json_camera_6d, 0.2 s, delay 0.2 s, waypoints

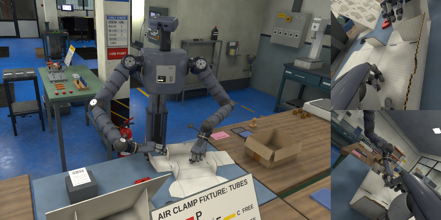R -47 254 1381, 51 72 48, 83 -56 -4, 91, tips 15 -9 124, 21 95 127, 4 99 125, -12 97 122, -27 96 107. L 166 298 1445, -7 92 39, 50 -31 81, 24, tips 16 -20 106, 17 -74 108, 6 -43 74, -10 -40 66, -21 -39 60. Base. Camera 851, 6 -91 -41
{"right": {"position": [-0.047, 0.254, 1.381], "rotation": [-0.237, -0.414, 0.879, 0.828, -0.559, -0.040], "gripper": 0.091, "thumb": [0.015, -0.009, 0.124], "index": [0.021, 0.095, 0.127], "middle": [0.004, 0.099, 0.125], "ring": [-0.012, 0.097, 0.122], "little": [-0.027, 0.096, 0.107]}, "left": {"position": [0.166, 0.298, 1.445], "rotation": [-0.862, -0.254, 0.438, 0.501, -0.310, 0.808], "gripper": 0.024, "thumb": [0.016, -0.020, 0.106], "index": [0.017, -0.074, 0.108], "middle": [0.006, -0.043, 0.074], "ring": [-0.010, -0.040, 0.066], "little": [-0.021, -0.039, 0.060]}, "base": [0.000, 0.000, 0.000]}

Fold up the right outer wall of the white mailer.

{"right": {"position": [-0.024, 0.219, 1.365], "rotation": [-0.236, -0.414, 0.879, 0.836, -0.548, -0.033], "gripper": 0.085, "thumb": [0.015, -0.009, 0.124], "index": [0.021, 0.091, 0.125], "middle": [0.004, 0.091, 0.125], "ring": [-0.012, 0.090, 0.122], "little": [-0.027, 0.092, 0.108]}, "left": {"position": [0.165, 0.312, 1.455], "rotation": [-0.867, -0.254, 0.429, 0.494, -0.326, 0.806], "gripper": 0.029, "thumb": [0.020, -0.020, 0.108], "index": [0.014, -0.084, 0.112], "middle": [0.006, -0.043, 0.074], "ring": [-0.010, -0.040, 0.066], "little": [-0.021, -0.039, 0.060]}, "base": [0.000, 0.000, 0.000]}
